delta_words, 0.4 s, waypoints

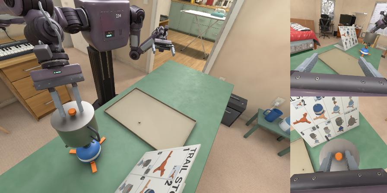R -184 297 247, 29 81 -51, -86 0 -51, 35. L 144 328 764, 2 14 -99, -100 -6 -3, 110. Base. Camera 575, 6 67 74, 100 -9 0

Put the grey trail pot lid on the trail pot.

R left 11 up 38 away 19 tipaway 0 open 31 L right 0 tipaway 0 B500500501
